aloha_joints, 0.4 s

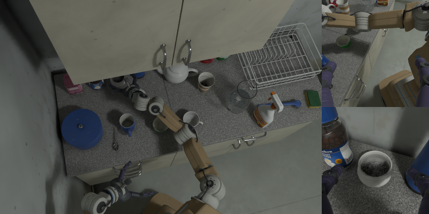R joints 64 38 -22 60 -29 -53 148, 693 -547 99, 78 -36 -51, -42 -91 0, 107, tips 0 -62 147, 0 62 147. L joints 142 -2 -120 67 24 63 -132, 315 -143 330, -30 -70 -64, -93 38 3, 126, tips 0 75 146, 0 -74 147. Torso joints 402. Camera 216 -25 1554, 14 -32 -94, -85 -52 5
[2.470, -0.037, -2.088, 1.171, 0.415, 1.092, -2.305, 1.00, 0.000, 0.075, 0.146, 0.000, -0.074, 0.147, 1.120, 0.667, -0.388, 1.046, -0.510, -0.926, 2.585, 0.85, 0.000, -0.062, 0.147, 0.000, 0.062, 0.147, 0.402]

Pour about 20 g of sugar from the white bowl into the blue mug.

[2.470, -0.037, -2.088, 1.171, 0.415, 1.092, -2.305, 1.00, 0.000, 0.075, 0.146, 0.000, -0.074, 0.147, 1.166, 0.613, -0.471, 0.823, -0.367, -0.771, 2.481, 0.85, 0.000, -0.062, 0.147, 0.000, 0.062, 0.147, 0.402]
